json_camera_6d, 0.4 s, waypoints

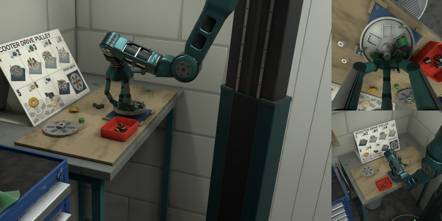R -174 -30 1467, -6 93 37, -29 34 -90, 11, tips 0 -15 152, 14 8 152, -9 5 151. Base. Camera 594, 6 -93 -37
{"arm": {"position": [-0.174, -0.030, 1.467], "rotation": [0.955, 0.160, -0.249, -0.290, 0.338, -0.896], "gripper": 0.011, "thumb": [0.000, -0.015, 0.152], "index": [0.014, 0.008, 0.152], "middle": [-0.009, 0.005, 0.151]}, "base": [0.000, 0.000, 0.000]}

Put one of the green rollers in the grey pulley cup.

{"arm": {"position": [-0.174, -0.030, 1.468], "rotation": [0.955, 0.160, -0.249, -0.290, 0.338, -0.895], "gripper": 0.012, "thumb": [0.000, -0.016, 0.152], "index": [0.015, 0.009, 0.152], "middle": [-0.010, 0.006, 0.150]}, "base": [0.000, 0.000, 0.000]}
